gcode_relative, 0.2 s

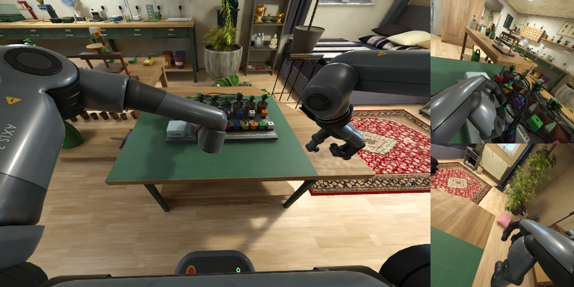R 390 -339 137, -1 0 -100, -20 -98 0, 28, tips 17 16 108, 27 77 109, 6 44 75, -13 40 67. L 630 43 68, 81 -29 -51, -30 -95 6, 0, tips 16 -34 107, 25 -56 109, 6 -45 63, -14 -43 56. Base. Head -1 47. Camera 129 -2 472, 68 -2 -74, -3 -100 0

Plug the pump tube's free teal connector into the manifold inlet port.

T1 G91 G1 X0.0 Y0.0 Z0.0 A0.0 B0.0 C0.0 S27.9
T2 G91 G1 X-0.2 Y0.3 Z-5.3
T2 M100 (thumb) 1.9 -10.1 -8.0
T2 M100 (index) -1.0 9.0 -9.0
